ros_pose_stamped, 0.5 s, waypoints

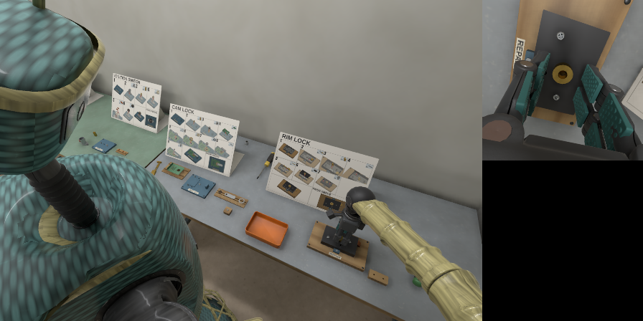R 719 -149 78, 0 0 -100, 88 47 0, 42. Base. Camera 152 -338 976, 37 60 -71, 83 -56 -3
pose: {position: {x: 0.7188, y: -0.1494, z: 0.0779}, orientation: {x: -0.514, y: -0.858, z: -0.001, w: 0.001}}
gripper: {position: 0.0415}
base: {forward: 0.0000, left: 0.0000, turn_left: 0.000}

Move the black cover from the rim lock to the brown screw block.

pose: {position: {x: 0.7191, y: -0.1507, z: 0.0600}, orientation: {x: -0.514, y: -0.858, z: -0.001, w: 0.001}}
